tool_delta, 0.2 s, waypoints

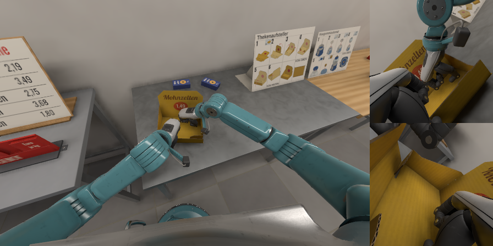R 8 501 373, 0 99 14, -90 -7 44, 4, tips 13 22 105, 21 42 63, 5 40 64. L -39 435 265, 4 97 25, -18 26 -95, 7, tips 17 -19 106, 20 -42 64, 6 -40 64. Base. Camera 499, 0 80 60, 100 0 0

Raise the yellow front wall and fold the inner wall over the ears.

R502497512500501500502t503498501i500500500m500500500 L477482501500502506499t499500500i500501500m500500500 B500500500
